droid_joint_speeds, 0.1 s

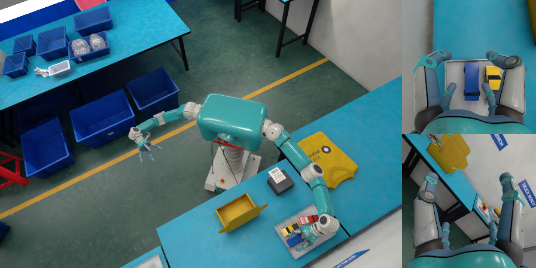R joints 3 56 32 106 130 -70 33, 418 -405 204, 50 86 -7, 86 -50 9, 126, tips 0 -73 123, 72 0 123, 0 72 123, -72 0 123. L joints 51 66 -14 53 -86 84 -101, 595 529 87, 45 -46 -77, -12 -88 46, 82, tips 0 48 123, 47 0 123, 0 -47 123, -47 0 123. Torso joints 318. Base. Camera 901 276 1522, -46 -28 -84, -35 93 -12

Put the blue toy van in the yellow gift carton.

[-0.03, -0.01, 0.03, 0.02, 0.01, -0.01, 0.00, 0.00, 0.000, 0.000, 0.000, 0.000, 0.000, 0.000, 0.000, 0.000, 0.000, 0.000, 0.000, 0.000, -0.16, -0.05, 0.00, 0.08, 0.01, -0.14, -0.02, 0.35, 0.000, 0.000, 0.000, 0.000, 0.000, 0.000, 0.000, 0.000, 0.000, 0.000, 0.000, 0.000, 0.000, 0.000, 0.000, 0.00]
